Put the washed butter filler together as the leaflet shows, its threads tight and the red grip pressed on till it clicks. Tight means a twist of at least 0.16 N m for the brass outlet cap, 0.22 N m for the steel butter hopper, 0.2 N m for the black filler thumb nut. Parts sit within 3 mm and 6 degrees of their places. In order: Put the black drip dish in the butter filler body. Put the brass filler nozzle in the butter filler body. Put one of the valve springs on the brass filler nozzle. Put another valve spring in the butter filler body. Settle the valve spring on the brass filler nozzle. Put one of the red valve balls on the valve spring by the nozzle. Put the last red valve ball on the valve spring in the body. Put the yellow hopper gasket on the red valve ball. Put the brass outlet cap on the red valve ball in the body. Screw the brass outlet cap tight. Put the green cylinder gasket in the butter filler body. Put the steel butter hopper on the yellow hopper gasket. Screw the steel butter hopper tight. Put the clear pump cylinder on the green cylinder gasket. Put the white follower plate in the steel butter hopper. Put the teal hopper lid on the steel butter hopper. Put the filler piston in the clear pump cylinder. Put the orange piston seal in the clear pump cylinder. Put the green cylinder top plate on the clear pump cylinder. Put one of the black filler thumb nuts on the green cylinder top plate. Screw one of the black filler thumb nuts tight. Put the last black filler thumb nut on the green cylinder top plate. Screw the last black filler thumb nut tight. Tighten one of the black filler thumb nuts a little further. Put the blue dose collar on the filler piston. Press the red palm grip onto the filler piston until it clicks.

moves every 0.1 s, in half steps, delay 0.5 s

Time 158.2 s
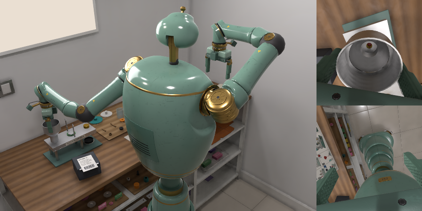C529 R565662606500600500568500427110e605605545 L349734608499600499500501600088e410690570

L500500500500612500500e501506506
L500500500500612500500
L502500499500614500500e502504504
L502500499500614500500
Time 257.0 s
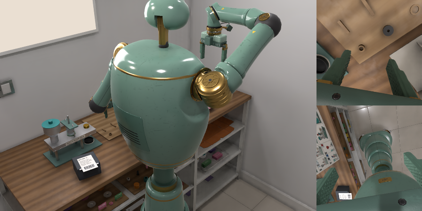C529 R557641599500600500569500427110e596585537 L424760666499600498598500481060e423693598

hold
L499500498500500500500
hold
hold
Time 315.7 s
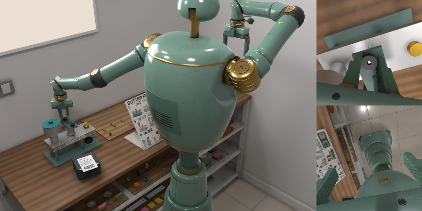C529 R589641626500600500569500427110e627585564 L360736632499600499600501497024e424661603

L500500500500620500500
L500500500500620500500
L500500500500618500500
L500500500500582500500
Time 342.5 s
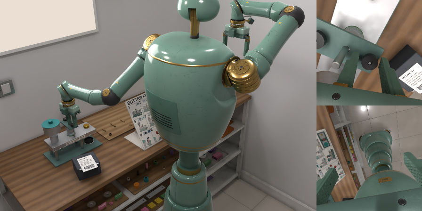C529 R588641626500600500569500427110e627585564 L375736617499600498582500443034e439676584

L571470591499472498500e497506520
L577474597499470498500e491504525
L579480601502468499500e488504533
L579486601502468499500e485502544
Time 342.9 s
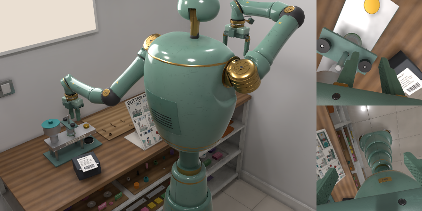C529 R589641626500600500569500427110e627585564 L380730624499600499587501451034e439676582

L580490603501470497500e485502553
L581496602501470497500e486504562
L581506600499470498500e491508568
L578520599500470500500e501514574
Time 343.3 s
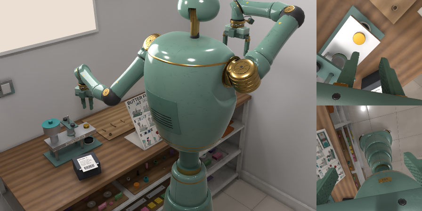C529 R589641626500600500569500427110e627585564 L397724646498600499596502473034e438678587

L573536595502470499500e516522577
L570552589502468499500e530532577
L564568582502468499500e541536573
L560582574502470499500e550536568
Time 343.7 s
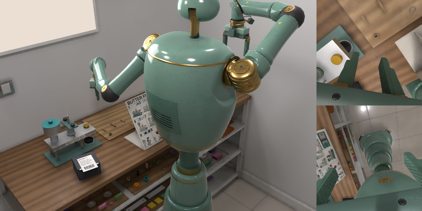C529 R589641626500600500569500427110e627585564 L414723667499600499600501495034e436679600

L554592567502470499500
L548598560503470501500
L546600557501470502500
L544598556501472502500
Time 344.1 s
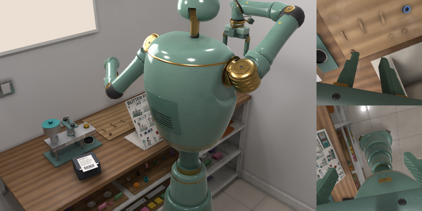C529 R589641626500600500569500427110e627585564 L428734687499600499598501518034e441684616

L537586548503476501500
L531570538503480501500
L523550526503486501500
L516534517
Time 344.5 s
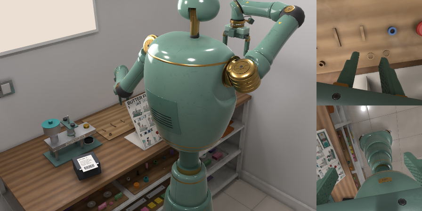C529 R589641626500600500569500427110e627585564 L439755700499600498592502539034e452690631

L506518508
hold
hold
hold
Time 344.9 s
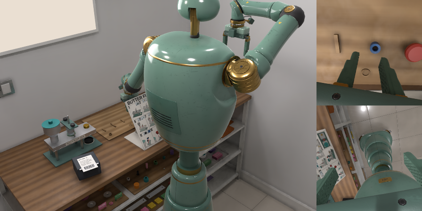C529 R589641626500600500569500427110e627585564 L445769708499600499586502552034e459689642

hold
L502514499
L502528499
L500532500
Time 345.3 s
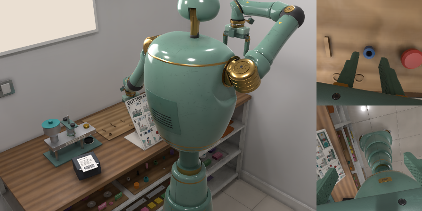C529 R589641626500600500569500427110e627585564 L446773710498600499585502553034e462688646

L499530498
L500522500
L500514500
L499506498
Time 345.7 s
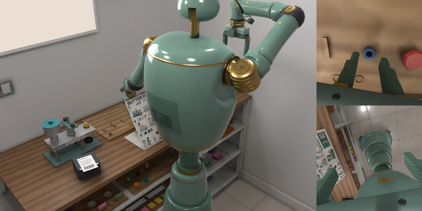C529 R589641626500600500569500427110e627585564 L446775710499600499585502553034e462688647

hold
hold
hold
L500500500500498500481
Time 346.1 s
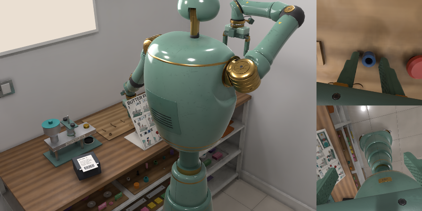C529 R589641626500600500569500427110e627585564 L446781710499600499585502553034e465686653

hold
hold
hold
L495492496
L488478490
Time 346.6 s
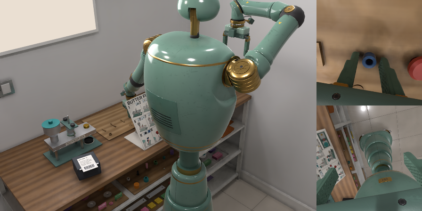C529 R589641626500600500569500427110e627585564 L446781710498600500585502553034e466686653

L474464480
L455452467499498498500
L437444454499496498500
L425438445500496500500
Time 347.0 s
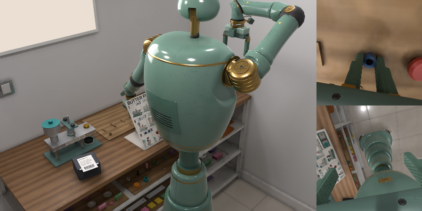C529 R589641626500600500569500427110e627585564 L446781710498600500585502553020e465686652

L418434440500494500500
L412432438
L412434436499496498500
L412434436499496498500
